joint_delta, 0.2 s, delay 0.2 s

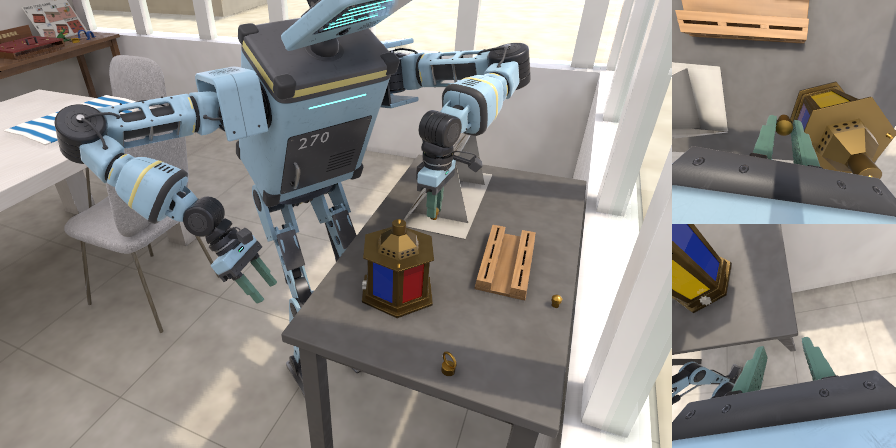R joints 32 98 -41 134 -120 26 18, 382 -346 100, 47 35 -81, 59 -81 0, 50. L joints 127 27 -105 110 -83 78 105, 443 89 184, 1 1 -100, 42 -91 0, 22. Torso joints 424. Base. Camera 1179 -611 806, -72 42 -55, 52 85 -4

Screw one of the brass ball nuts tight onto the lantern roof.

R500499501501499502501500 L519393519494530493714488 B500500500
